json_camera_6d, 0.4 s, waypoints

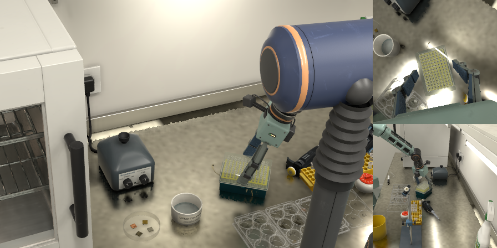R 152 106 1577, -38 70 60, 21 -57 80, 103. Camera 1068, 5 -81 -59
{"arm": {"position": [0.152, 0.106, 1.577], "rotation": [-0.900, -0.430, -0.070, 0.209, -0.569, 0.796], "gripper": 0.103}}

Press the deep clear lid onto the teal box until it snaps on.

{"arm": {"position": [0.154, 0.111, 1.579], "rotation": [-0.900, -0.430, -0.069, 0.211, -0.568, 0.795], "gripper": 0.103}}
